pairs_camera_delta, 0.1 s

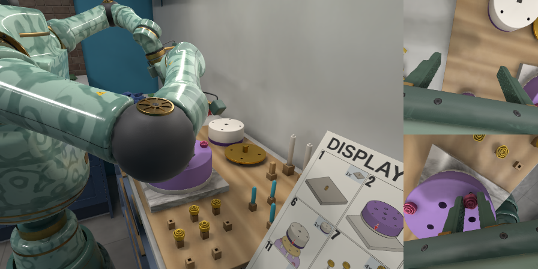R -35 48 626, 2 91 40, -36 38 -85, 21. L -107 -153 943, 32 80 50, 40 37 -84, 91. Base. Camera 431, -1 -91 -40

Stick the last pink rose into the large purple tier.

R: position x=+1 y=+13 z=+6 grip=-21 | L: position x=+0 y=+0 z=+0 | base forward=+0 left=+0 turn_left=+0.0
